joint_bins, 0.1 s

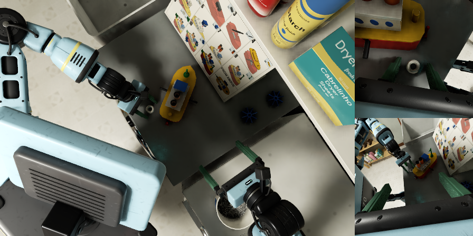R joints 101 43 -30 108 -67 89 -6, 458 -144 317, 5 80 -60, 97 -18 -17, 110. L joints 135 55 -125 131 -97 31 0, 410 127 16, 15 -57 -80, -96 -27 1, 56. Torso joints 382. Base. Camera 405 -33 1069, 5 6 -100, 73 -69 0

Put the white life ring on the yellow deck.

128 128 128 128 128 128 128 255 128 128 128 128 128 128 128 42 128 128 128 128
